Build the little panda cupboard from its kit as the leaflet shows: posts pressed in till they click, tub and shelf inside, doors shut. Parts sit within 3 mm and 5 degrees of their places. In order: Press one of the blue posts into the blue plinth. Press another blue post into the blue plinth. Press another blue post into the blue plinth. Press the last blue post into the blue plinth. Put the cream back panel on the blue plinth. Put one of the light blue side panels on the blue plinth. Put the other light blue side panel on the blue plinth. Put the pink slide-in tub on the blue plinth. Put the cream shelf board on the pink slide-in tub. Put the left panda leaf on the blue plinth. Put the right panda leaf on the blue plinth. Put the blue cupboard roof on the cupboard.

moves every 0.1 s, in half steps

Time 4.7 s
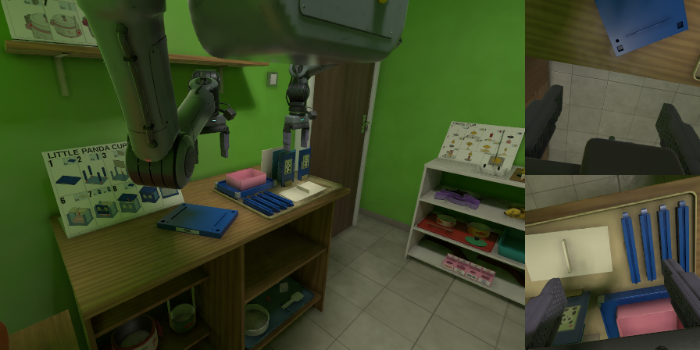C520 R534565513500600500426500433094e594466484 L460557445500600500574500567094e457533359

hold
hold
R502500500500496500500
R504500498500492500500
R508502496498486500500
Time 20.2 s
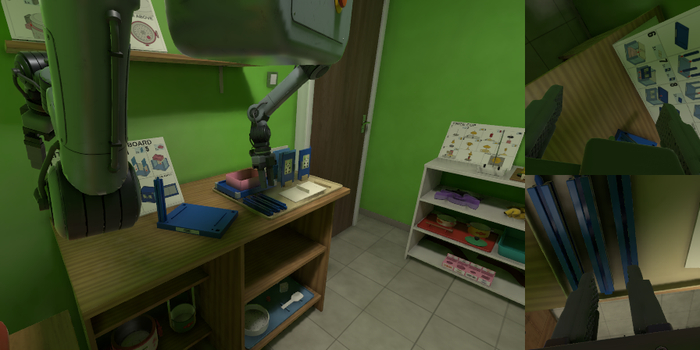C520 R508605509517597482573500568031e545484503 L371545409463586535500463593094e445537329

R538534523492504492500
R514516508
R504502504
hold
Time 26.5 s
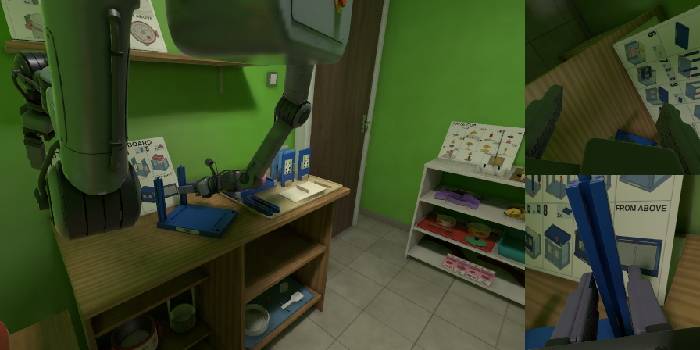C520 R420603497406523526527500596031e525523476 L371545409463586535500463593094e445537329

hold
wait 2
R538488493
R578478485500502496500
R598484498492510476500
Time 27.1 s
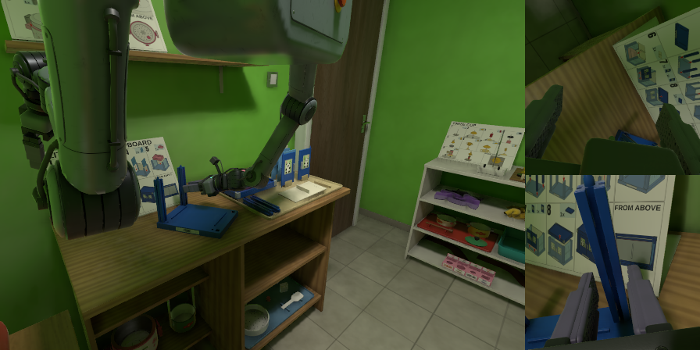C520 R426601495407524527527500596031e533519480 L371545408463586534500463593094e445537329

R594492508485516456500
R588498514481518448500
R588504514479518446500
R586506512477518448500
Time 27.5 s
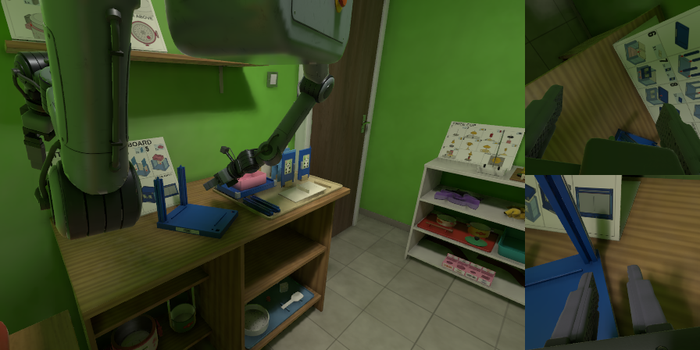C520 R449600497427560533541500591031e547501493 L371545408463586535500463593094e446537329

R584506514473520447500
R582506514471520447500
R582504514471518449500
R584504514469520449500
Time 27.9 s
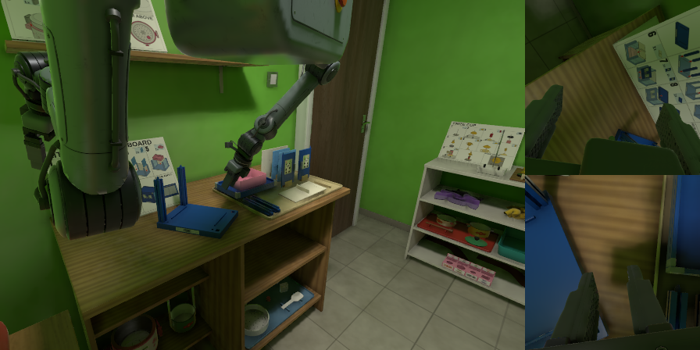C520 R468601500461588525553500585031e551487500 L371545409463586535500463593094e445537329

R586504514467520451500
R588504514465520451500
R590506512463520451500e468498511
R592506512461522453500
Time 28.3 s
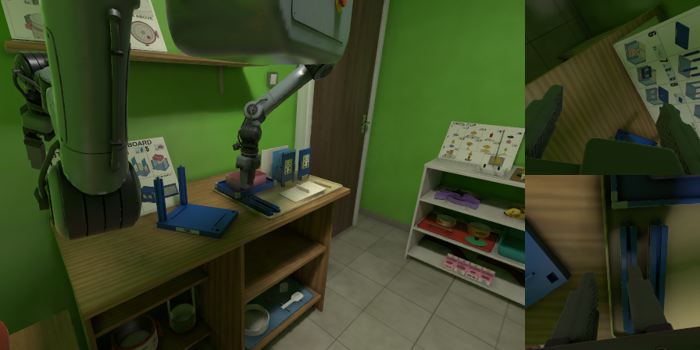C520 R487602502497600503565500576031e547484503 L371545408463586534500463593094e445537329

R592510512461520457500
R574526507471514471500
R548538505484508486500
R526528502494504492500
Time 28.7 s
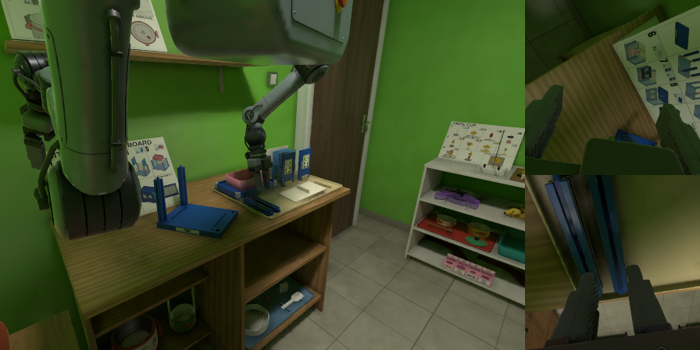C520 R504607504517597481573500568031e542488502 L371545409463586534500463593094e445537329

hold
hold
R500500500
R500504498
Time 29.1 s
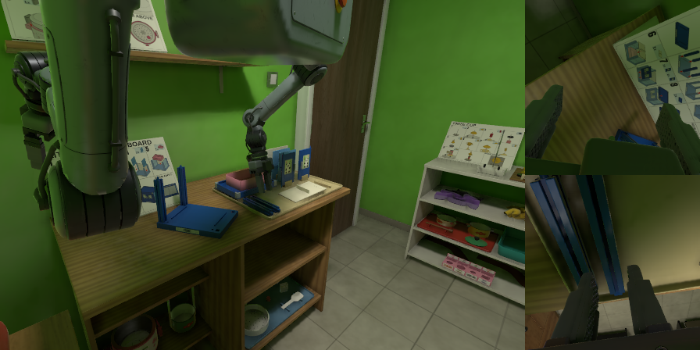C520 R504608504519596480573499568031e541489502 L371545409463586535500463593094e445537329

R498522498
R498542498498502500500
R498548498
R500544500
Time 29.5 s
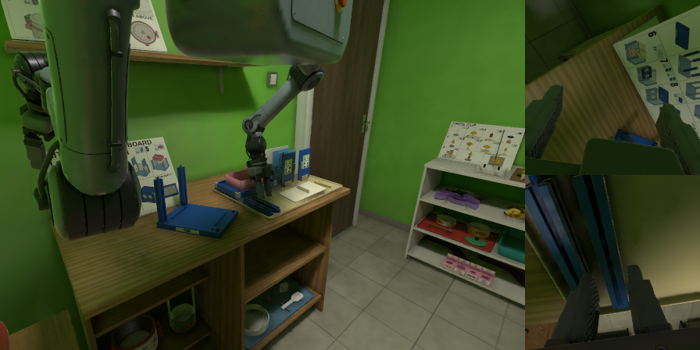C520 R504614504519596479574500567031e537494500 L371545408463586534500463593094e445537329

R500540500
R500536500
R500522500
R500508500
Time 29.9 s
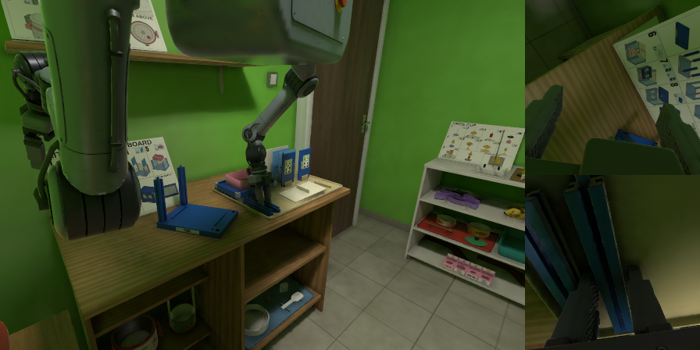C520 R504623504519596479574500567031e533499498 L371545408463586534500463593094e445537329

hold
R500500500500500500470
hold
hold
hold
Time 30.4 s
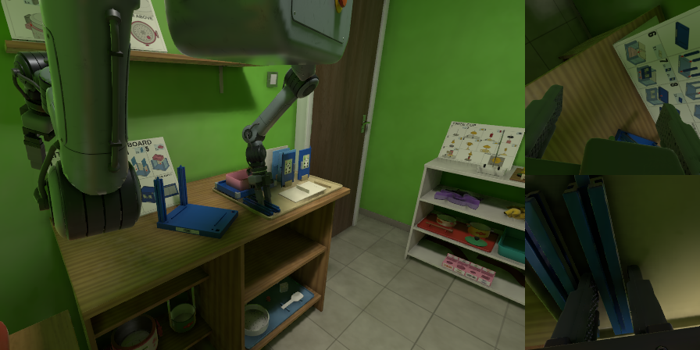C520 R504623504519596479574500567026e533499498 L371545408463586535500463593094e445537329

hold
hold
hold
hold
R500468498
